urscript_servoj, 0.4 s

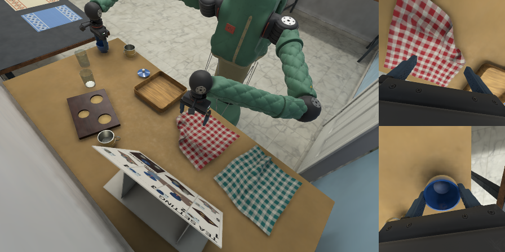R joints 60 92 -64 105 89 -85 23, 595 -708 841, 0 0 -100, -17 -99 0, 71. L joints 82 32 -72 96 -96 103 -118, 813 87 932, 0 0 -100, 0 -100 0, 110. Torso joints 541. Base. Camera 1325 276 1618, -54 -21 -81, -51 85 12
servoj([1.0400, 1.5989, -1.1162, 1.8314, 1.5594, -1.4876, 0.4079]) # right
rq_move(91) # right
servoj([1.4260, 0.5637, -1.2651, 1.6751, -1.6768, 1.8048, -2.0622]) # left
rq_move(0) # left
set_torso([0.541])
set_base([0.000, 0.000, 0.0000])

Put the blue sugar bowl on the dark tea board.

servoj([1.0879, 1.5669, -1.0437, 1.8234, 1.5720, -1.5955, 0.4273]) # right
rq_move(111) # right
set_base([0.000, 0.000, -0.0002])
